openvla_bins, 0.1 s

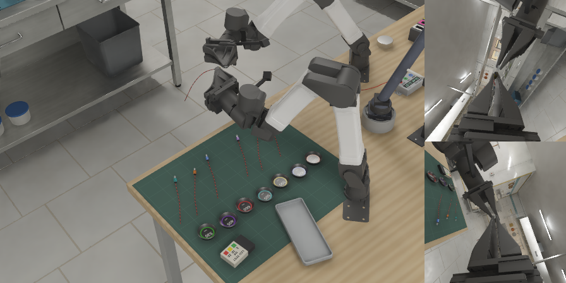R 40 -223 1584, -35 58 -73, -13 -81 -58, 4. L 19 -203 1567, -60 -65 47, 5 55 84, 7. Camera 1187, -7 -72 -69

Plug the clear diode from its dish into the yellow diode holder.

127 128 128 128 128 128 4 128 128 128 128 128 128 13
